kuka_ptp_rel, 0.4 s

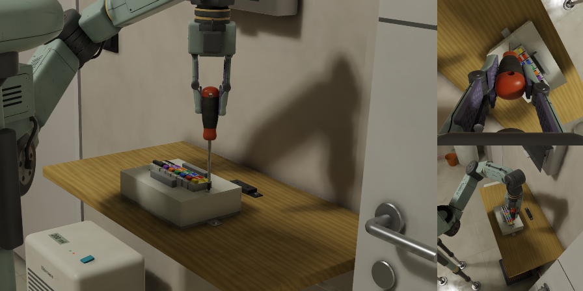R joints -24 113 57 104 -123 -113 54, 543 -220 230, -1 -1 -100, -54 84 -1, 30. Torso joints 619. Base. Camera -564 -897 543, 82 49 -29, 52 -85 3

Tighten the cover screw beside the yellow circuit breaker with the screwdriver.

PTP_REL {A1 0.05, A2 0.18, A3 0.00, A4 -0.26, A5 -0.02, A6 0.14, A7 50.47}
GRIP(20.3)
SET_torso({t1 -1.2})
